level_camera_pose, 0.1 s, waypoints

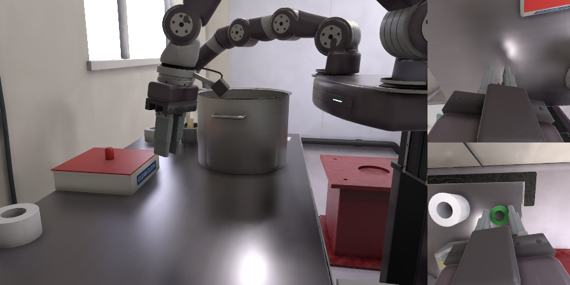R -184 258 1376, -42 91 1, 2 0 100, 41. L -90 175 638, -16 99 0, 49 8 87, 22. Base. Camera 315, 0 25 97, 100 1 0
R454565594458591501502500600041 L477544409484599500549508587022 B500500500

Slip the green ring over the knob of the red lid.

R453552586458591501502500600031 L478544409
